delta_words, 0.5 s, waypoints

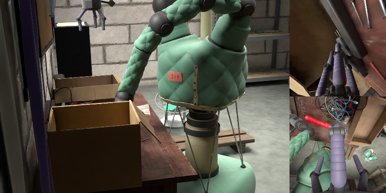R -234 222 1755, 0 100 0, -83 0 55, 102. L -118 598 1363, -8 46 -89, 2 89 46, 21. Camera 639, -1 29 96, 100 2 0

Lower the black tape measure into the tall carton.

R right 0 tipaway 0 L right 91 down 8 away 31 tipaway 1 ccw 13 tipright 1 open 1
